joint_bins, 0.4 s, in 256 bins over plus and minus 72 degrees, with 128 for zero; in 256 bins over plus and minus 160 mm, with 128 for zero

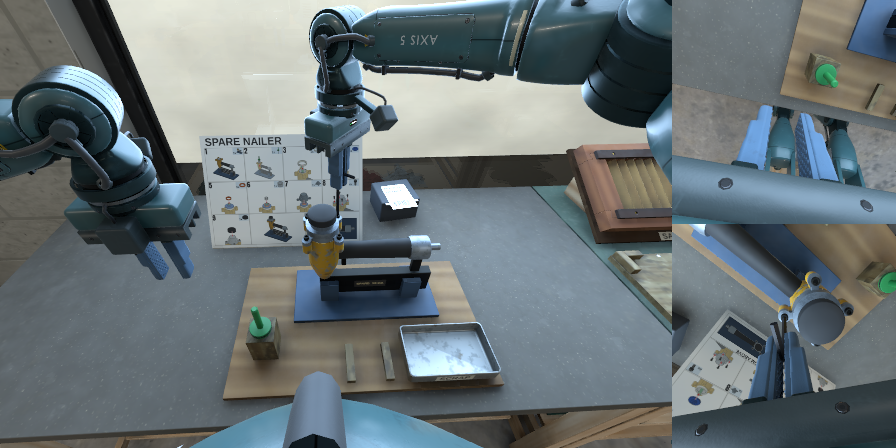R joints 112 10 -110 68 -63 84 2, 529 -31 315, -1 0 -100, -79 62 1, 4. L joints 90 55 -76 124 -83 101 -110, 367 201 290, 1 -1 -100, 0 -100 1, 24. Torso joints 457. Base. Head -3 42. Camera 113 -4 591, 74 -4 -67, -5 -100 0

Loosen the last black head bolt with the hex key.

133 125 118 127 138 123 208 1 128 128 128 128 127 128 128 55 130 128 128 128 128 128
